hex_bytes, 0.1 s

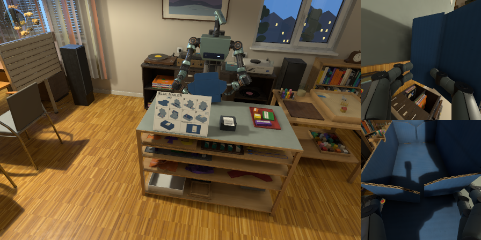R 183 934 1875, 85 50 -16, -18 -2 -98, 126, tips 0 -84 140, 12 88 137, -12 76 145. L 460 857 1874, -83 56 0, -56 -83 3, 35, tips 0 28 146, 12 -24 147, -12 -24 146. Base. Camera 1754, 2 54 84, 100 -3 0

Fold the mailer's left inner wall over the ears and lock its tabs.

8008008008008008000008007EA7F48008008008008008007FB80E83984A80C826B93800800800800800800800800800800800800
